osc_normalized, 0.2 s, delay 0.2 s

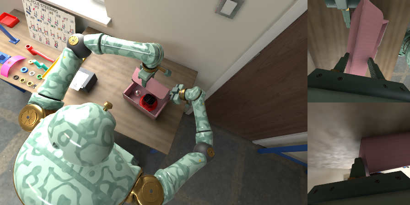R 600 -74 827, -11 76 -64, -99 -14 1, 0. L 535 19 979, 0 1 -100, -100 7 0, 56. Base. Camera 191 -155 1641, 36 12 -93, 53 -84 10

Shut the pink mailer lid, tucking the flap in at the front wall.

[-0.002, -0.001, 0.000, 0.000, 0.000, 0.000, 0.99, -0.088, 0.010, -0.146, -0.008, -0.102, 0.001, -0.10, 0.000, 0.000, 0.000]
